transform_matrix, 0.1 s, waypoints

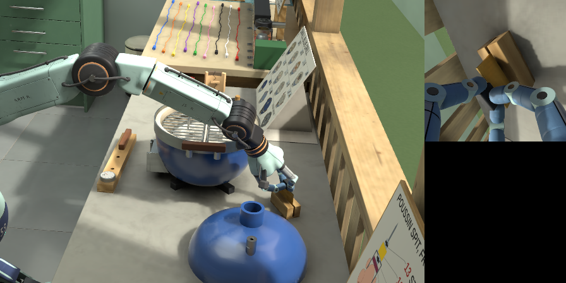R 766 66 73, 52 25 -82, -73 62 -28, 13, tips 0 -20 145, 1 1 137, -18 13 145. Base. Camera 602 -1321 901, -2 89 -46, 100 5 6
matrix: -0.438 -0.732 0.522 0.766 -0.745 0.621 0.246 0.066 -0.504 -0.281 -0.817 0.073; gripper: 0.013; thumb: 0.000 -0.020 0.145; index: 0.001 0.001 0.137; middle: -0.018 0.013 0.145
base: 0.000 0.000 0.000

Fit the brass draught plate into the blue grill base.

matrix: -0.441 -0.729 0.524 0.766 -0.741 0.625 0.245 0.066 -0.506 -0.280 -0.816 0.083; gripper: 0.000; thumb: 0.000 0.002 0.133; index: -0.007 -0.003 0.132; middle: 0.007 -0.008 0.127
base: 0.000 0.000 0.001
